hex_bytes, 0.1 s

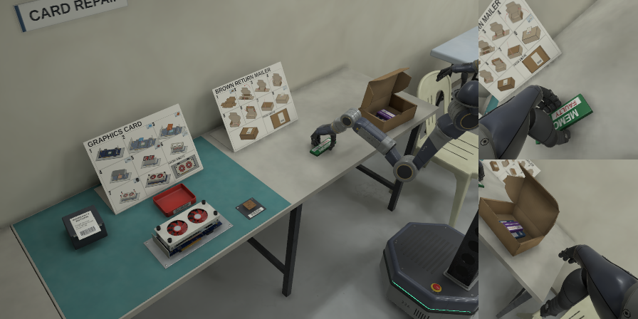R 1026 1018 1828, -19 97 13, -81 -23 55, 96, tips 15 -12 123, 21 106 124, 4 106 125, -13 106 122, -28 105 102. L 387 1171 1548, 0 100 0, 70 0 -71, 51, tips 15 -13 125, 21 -80 126, 4 -78 126, -13 -79 122, -27 -84 111. Base. Camera 1988, 0 63 78, 100 0 0

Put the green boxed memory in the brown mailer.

8008008008008008000008008008008008008008008008008008008008008008008008008008008008008E37FA7F18007FF814800800815800800814800800800800800800800
